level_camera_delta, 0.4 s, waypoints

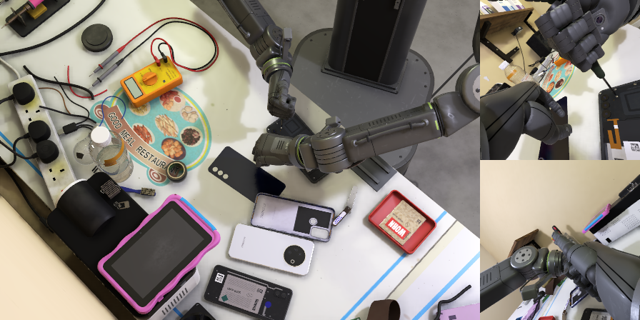R 92 1247 624, 74 -6 -67, -67 -16 -73, 0, tips 59 78 67, 19 35 49, 5 34 43, -10 33 39, -23 30 41. L 16 1342 577, -19 98 7, 92 21 -33, 6, tips 13 -26 104, 13 -53 105, 6 -37 63, -8 -34 55, -18 -33 50. Base. Camera 1380, -3 92 39, 100 3 0

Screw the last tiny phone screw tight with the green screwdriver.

R501505502501496501500t495503500i500502498m499503500r500502500l500501499 L501500500500500500499t500500500i500500500m500500500l500499499 B500500500
